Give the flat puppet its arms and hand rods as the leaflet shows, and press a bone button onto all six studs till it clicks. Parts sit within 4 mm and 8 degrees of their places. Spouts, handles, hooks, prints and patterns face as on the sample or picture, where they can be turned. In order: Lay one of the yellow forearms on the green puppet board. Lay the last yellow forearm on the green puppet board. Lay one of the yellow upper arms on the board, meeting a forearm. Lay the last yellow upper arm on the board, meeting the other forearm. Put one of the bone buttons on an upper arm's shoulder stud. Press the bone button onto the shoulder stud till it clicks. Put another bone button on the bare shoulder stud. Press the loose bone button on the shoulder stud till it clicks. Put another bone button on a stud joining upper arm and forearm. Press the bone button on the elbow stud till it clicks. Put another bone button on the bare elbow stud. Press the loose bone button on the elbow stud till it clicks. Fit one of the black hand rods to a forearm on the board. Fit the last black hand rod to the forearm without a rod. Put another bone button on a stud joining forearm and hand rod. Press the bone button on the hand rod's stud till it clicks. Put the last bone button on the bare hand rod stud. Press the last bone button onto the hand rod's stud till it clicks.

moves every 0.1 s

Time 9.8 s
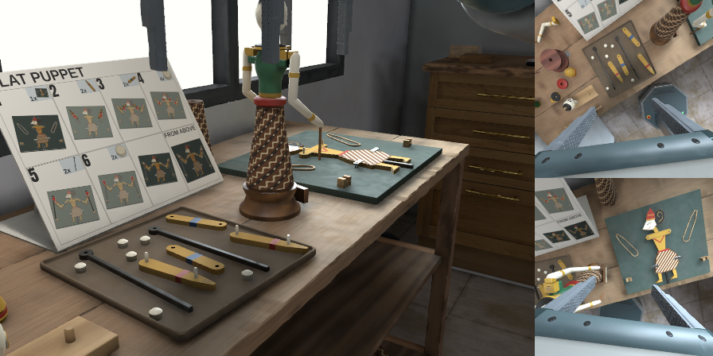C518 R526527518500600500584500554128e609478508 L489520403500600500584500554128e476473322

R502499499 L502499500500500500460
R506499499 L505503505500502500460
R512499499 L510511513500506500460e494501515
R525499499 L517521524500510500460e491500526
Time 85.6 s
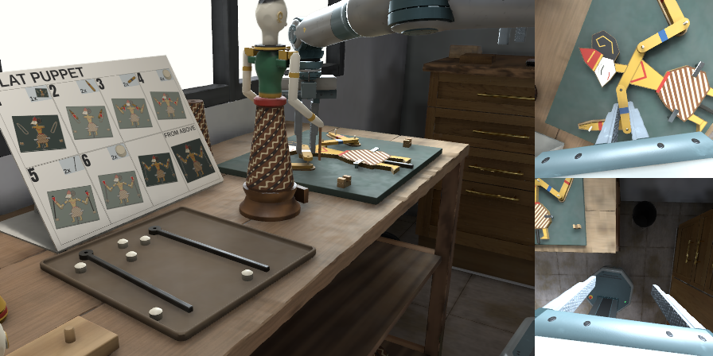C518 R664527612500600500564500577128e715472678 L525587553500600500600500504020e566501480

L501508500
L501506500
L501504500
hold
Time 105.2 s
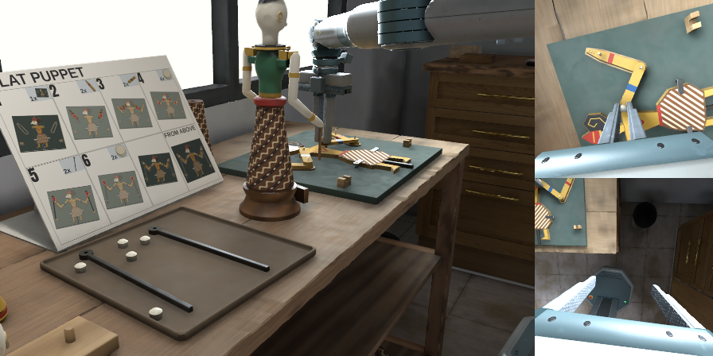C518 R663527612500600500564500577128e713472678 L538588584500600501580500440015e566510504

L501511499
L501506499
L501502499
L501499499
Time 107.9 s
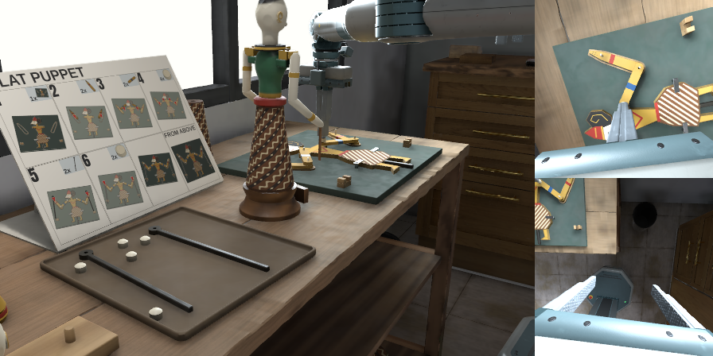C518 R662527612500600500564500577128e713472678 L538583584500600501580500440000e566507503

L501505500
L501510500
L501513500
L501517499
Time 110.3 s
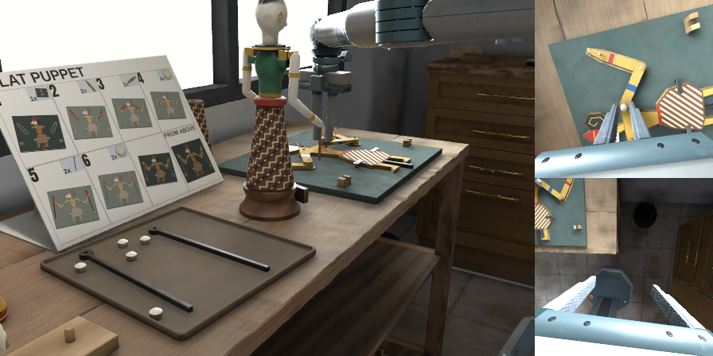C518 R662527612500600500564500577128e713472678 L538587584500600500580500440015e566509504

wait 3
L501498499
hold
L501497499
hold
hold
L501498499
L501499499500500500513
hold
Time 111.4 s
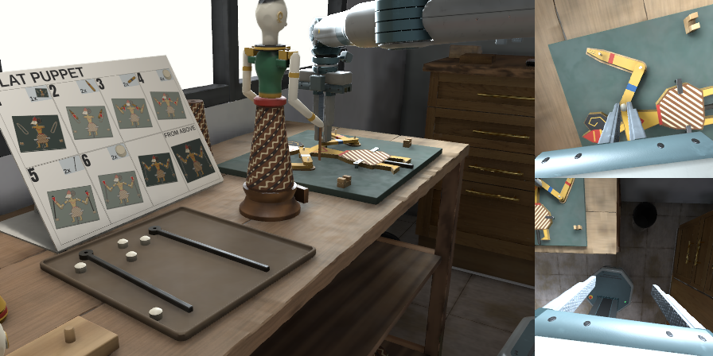C518 R662527612500600500564500577128e713472678 L538587584500600501580500440019e566509504

hold
hold
L501498500
L501492500
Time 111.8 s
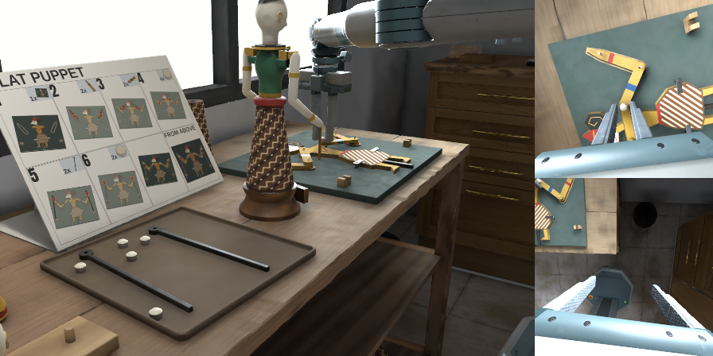C518 R662527612500600500564500577128e713472678 L538587584500600500580500440028e566509504

L502483498
L505473490
L510467478e497483476
L516471462e496482460
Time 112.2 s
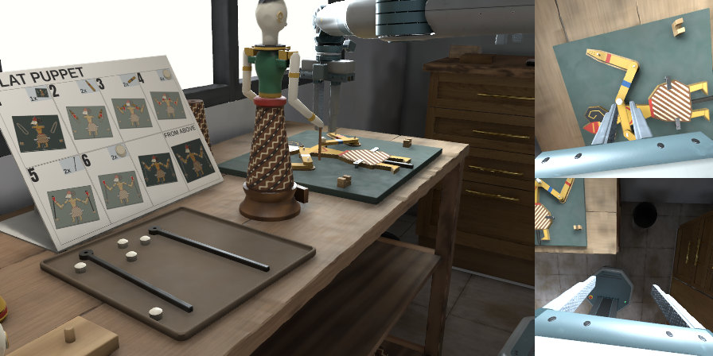C518 R662527612500600500564500577128e713472678 L540578580500600501580501440028e565506500

L521479450
L524490442
L525494439
L526498438
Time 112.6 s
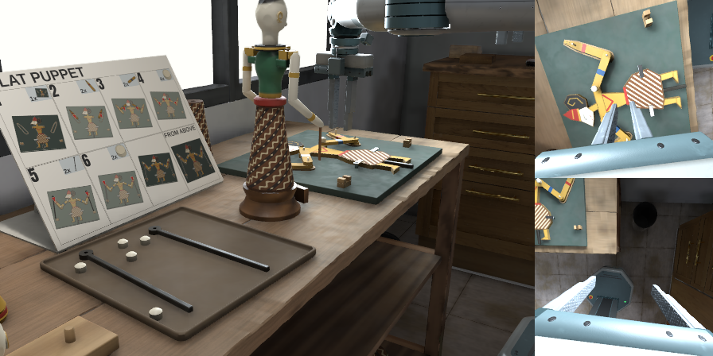C518 R662527612500600500564500577128e713472678 L547574561499600501580501440028e565502480

L527499438
L527499438
L527499438e515497442
L526500437
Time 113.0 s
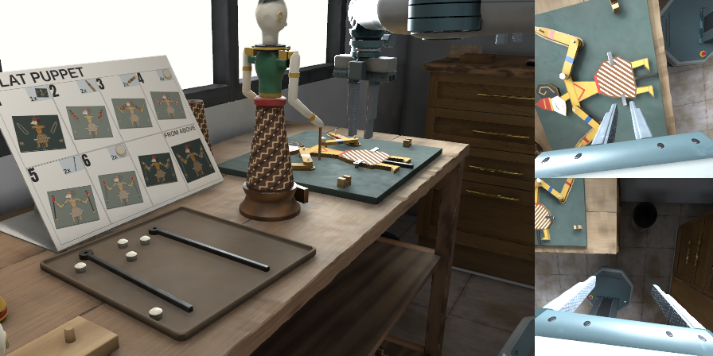C518 R662527612500600500564500577128e713472678 L555574543499600501580501440028e569503459

L526500437
L526500438
L526499438499500500500
L526499438
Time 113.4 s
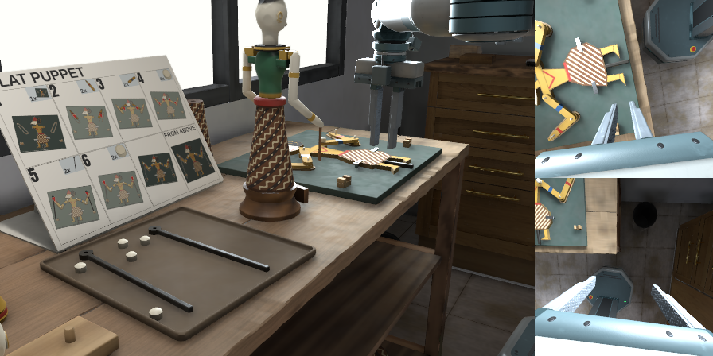C518 R662527612500600500564500577128e713472678 L564574520499600501580501440028e578502438

L526499438
L526499439
L526499440
L524499446
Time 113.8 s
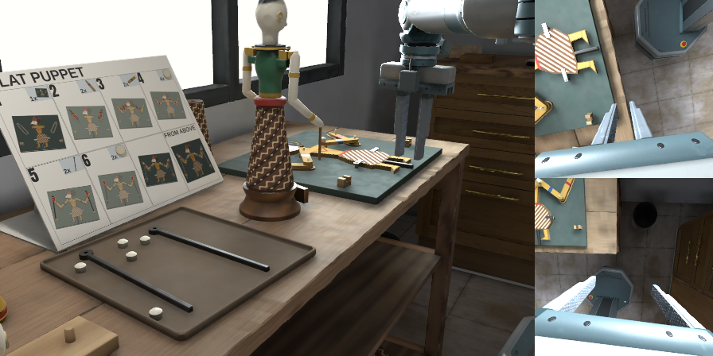C518 R662527612500600500564500577128e713472679 L573574499499600501580501440028e591502418

L520499454
L514499470
hold
hold
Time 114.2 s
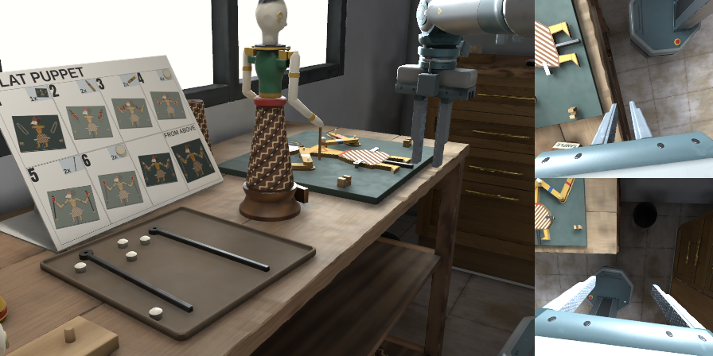C518 R662527612500600500564500577128e713472679 L577574489499600501580501440028e602501408

hold
hold
hold
B500503500
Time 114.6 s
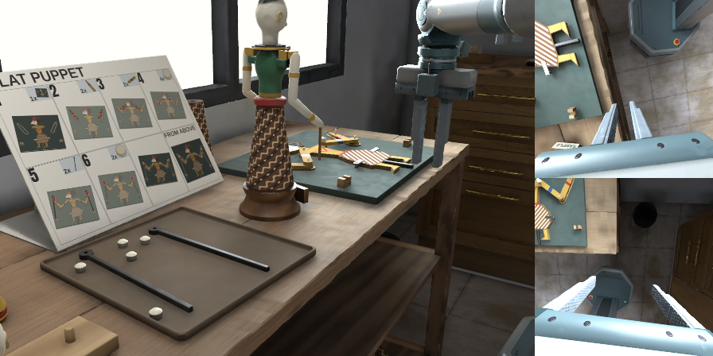C518 R662527612500600500564500577128e713472679 L577574489500600500580500440028e602501408

B500509500
B499519500
B499529500
B499538500
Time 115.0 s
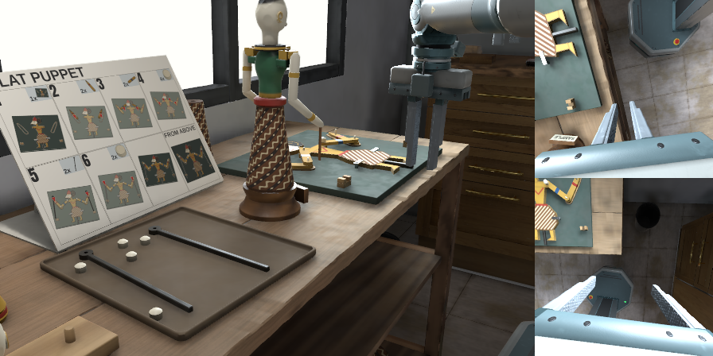C518 R657527605500600500564500577128e709472673 L571574482499600500580500440028e597501402

B499545500
B498552500
B498558500
B498563500
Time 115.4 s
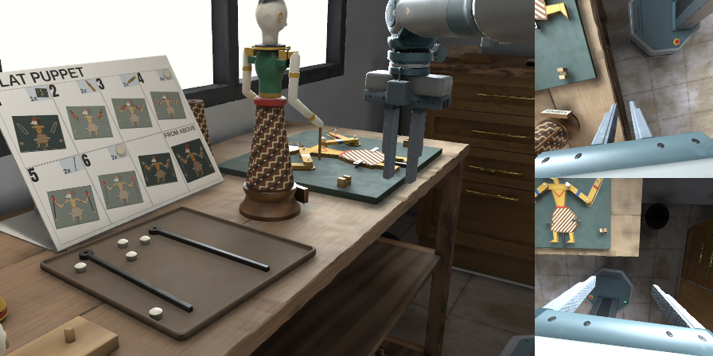C518 R642527586500600500564500577128e695472655 L556574463499600500580500440028e583501384

B498565500
B498567500
B498567500
B498565500
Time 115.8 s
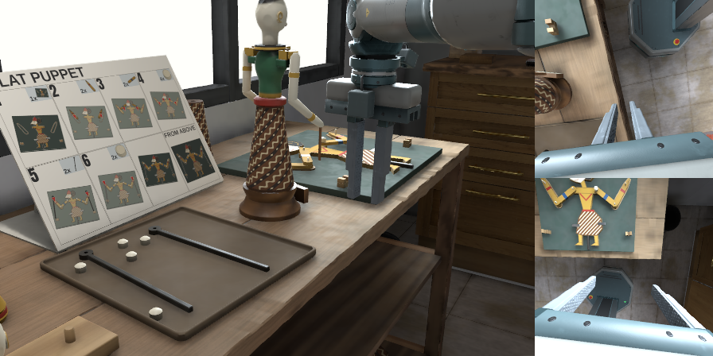C518 R623527563500600500564500577128e677472632 L538575440500600500580500440028e565501361

B498562500
B498558500
B498552500
B499546500
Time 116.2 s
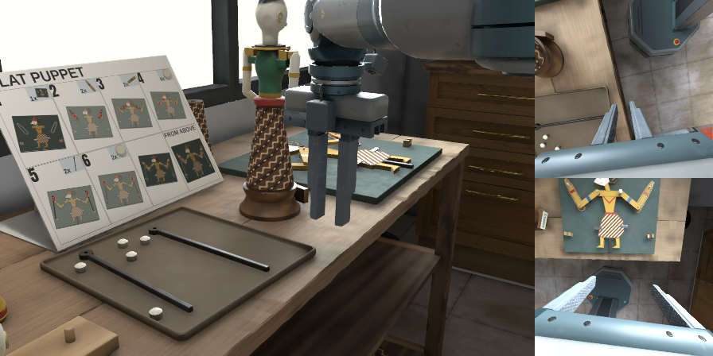C518 R609527545500600500564500577128e661472612 L524575422500600500580500440028e549501341

B499538500
B499529500
B499519500
B500510500
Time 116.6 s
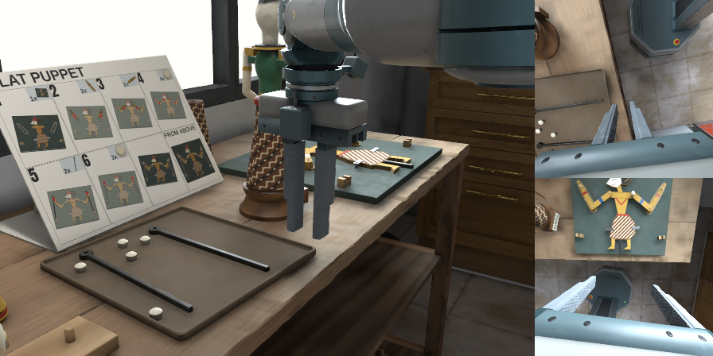C518 R601527534500600500564500577128e653472601 L516575411500600500580500440028e541501331

hold
hold
hold
hold
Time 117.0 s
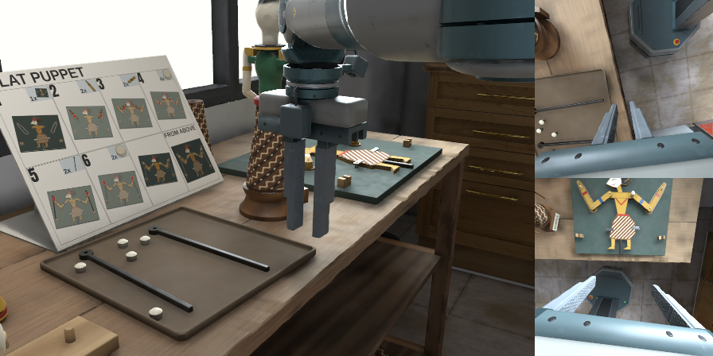C518 R601527535500600500564500577128e652472601 L516574412499600500580500440028e540501330

L498500500
L489499507
L476499515
L460499524
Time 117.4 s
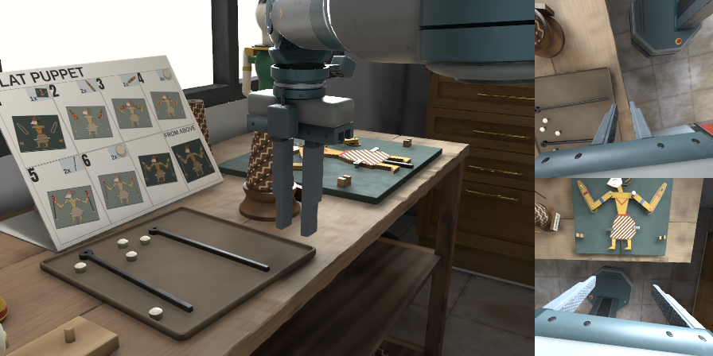C518 R601527534500600500564500577128e652472600 L510574414500600500580500440028e538501332

L448500530
L442500533
L440501534
L439501535
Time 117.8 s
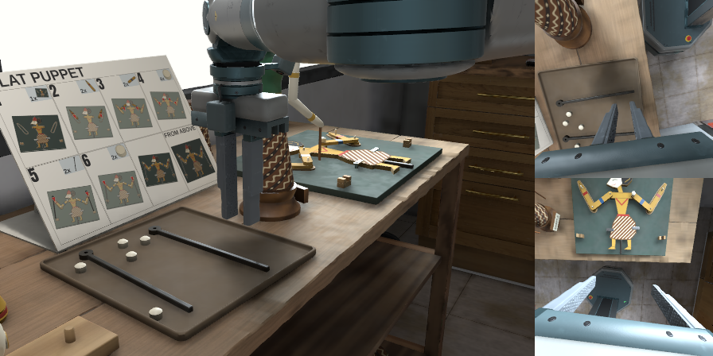C518 R600527534500600500564500577128e652472600 L493575423501600500580500440028e526503345

L438502535e466502550
L438504535
L438505535
L440509533
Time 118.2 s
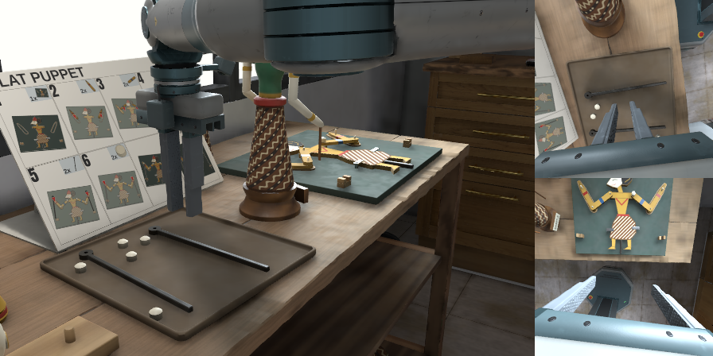C518 R601527534500600500564500577128e652472600 L470577436501600500580499440028e515504362

L444512531
L456516525
L470518518
L484516510
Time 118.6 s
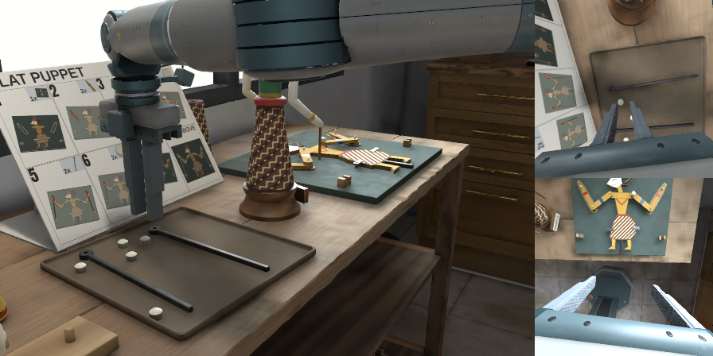C518 R601527534500600500564500577128e652472600 L455583445501600500580500440028e509507377

L493513504
R502499500 L498508500
L500505500
hold
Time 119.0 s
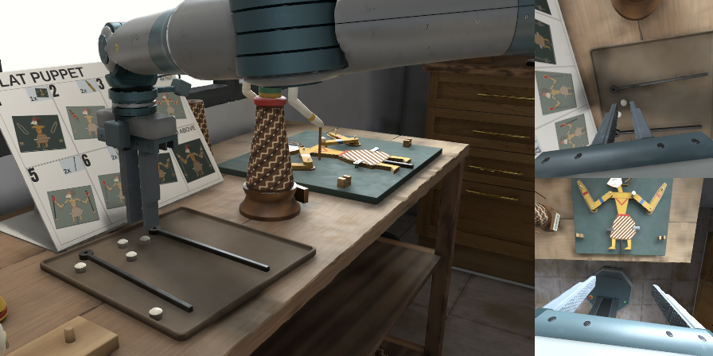C518 R601527534500600500564500577128e652472600 L454586445500600500580500440028e508509380

hold
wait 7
L502498501
hold
hold
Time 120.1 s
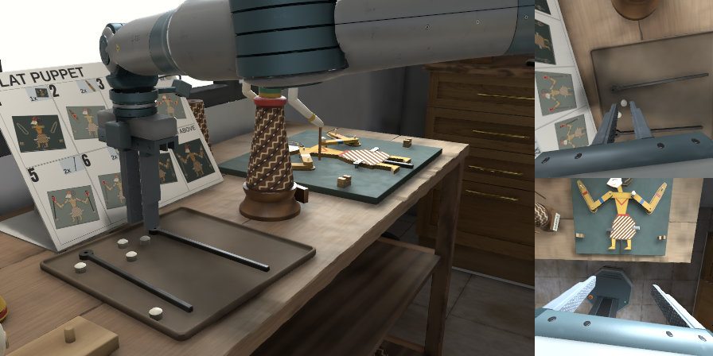C518 R601527534500600500564500577128e652472600 L454586445500600500580500440028e508509379

hold
L502504501e499500504
L502509501e499500504
L502514501e499504505
L501516501
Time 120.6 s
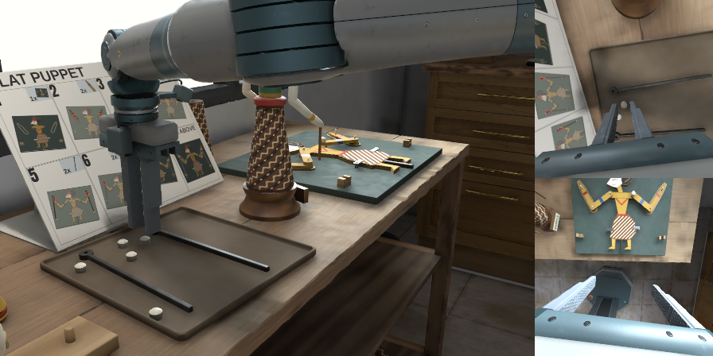C518 R601527534500600500564500577128e652472600 L454588445500600500580500440028e508509380

L501514500
L501511500
hold
hold
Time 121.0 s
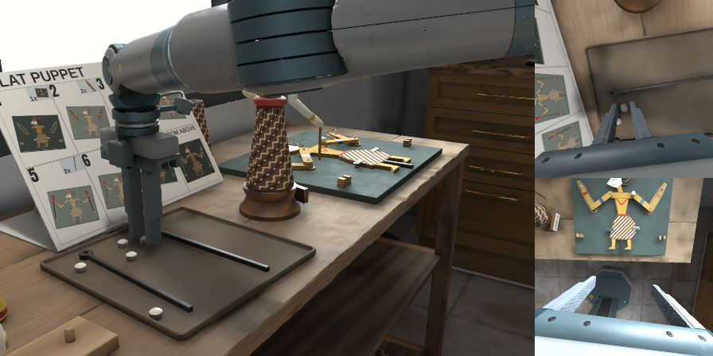C518 R601527534500600500564500577128e652472600 L454593446500600500580500440028e508511381

hold
L501499500500500500472
hold
hold
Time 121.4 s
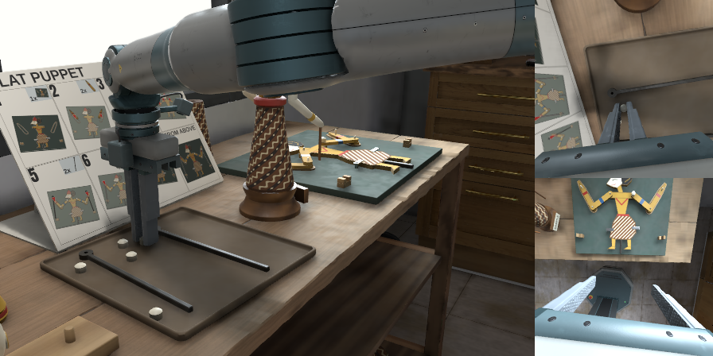C518 R601527534500600500564500577128e652472600 L454594446500600500580500440015e508511381

hold
L502498500
L502492500
L502483499
L505469499
